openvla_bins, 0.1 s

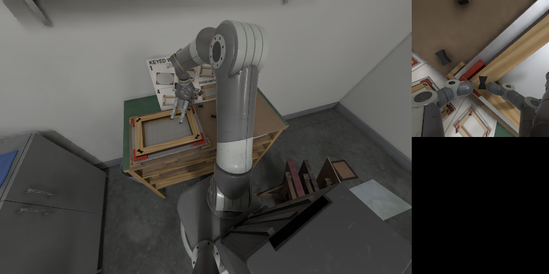R -109 -181 845, 0 56 83, -46 74 -49, 24, tips 0 -25 158, 30 123 158, 0 22 161, -30 124 157. Base. Head -29 56. Camera 663, 0 -56 -83

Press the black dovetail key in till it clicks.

130 125 131 128 128 128 40 128 128 128 128 128 128 128 128 128 128 128 128 128 128 128 128 128
